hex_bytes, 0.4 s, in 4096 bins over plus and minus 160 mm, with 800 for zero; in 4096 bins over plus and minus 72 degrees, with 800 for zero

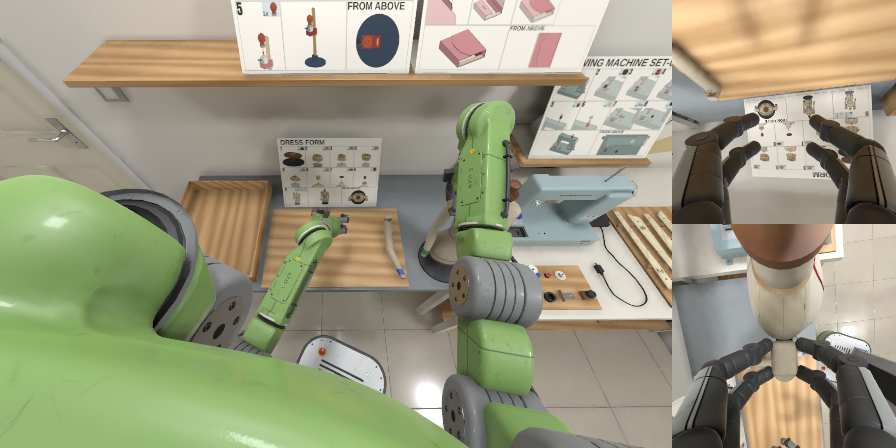R 336 537 395, 22 98 -1, -8 1 -100, 23, tips 18 -19 146, 18 20 146, -18 20 146, -18 -19 146. L -15 705 450, 16 71 69, -97 0 23, 55, tips 18 35 146, 18 -36 147, -18 -36 147, -18 35 146. Base. Camera 1663, 0 85 52, 100 0 0

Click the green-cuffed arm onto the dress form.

7EC81782C8058007E4EEB8008008008008008008008008008008008008008008008008008008FB800800800800800800800800800800800800800800800
